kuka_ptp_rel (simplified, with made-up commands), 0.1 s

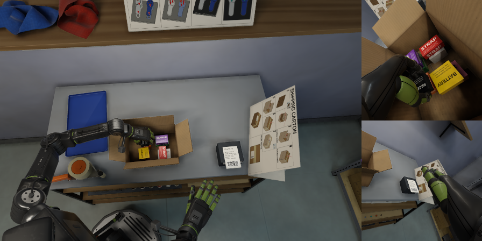R joints 77 70 -53 137 61 -77 53, 437 -222 298, 30 5 -95, 93 20 30, 30, tips 55 104 74, 27 144 97, 4 154 102, -18 145 97, -40 122 85. L joints 48 46 -50 96 66 -62 -5, 530 188 62, 1 0 -100, -73 68 0, 37, tips 15 -18 124, 21 -70 125, 3 -71 125, -13 -70 122, -28 -69 109. Torso joints 458. Base. Camera 314 -238 1237, 34 28 -90, 66 -75 1

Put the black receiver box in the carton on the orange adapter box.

R: GRIP(29.8)
L: GRIP(21.9)
L: SET_thumb({thumb_x 0.1, thumb_y 9.2, thumb_z 2.5})
L: SET_index({index_x 0.2, index_y -5.2, index_z 1.8})
L: SET_middle({middle_x -0.2, middle_y -2.3, middle_z 0.9})
L: SET_ring({ring_x -0.9, ring_y -1.0, ring_z 0.6})
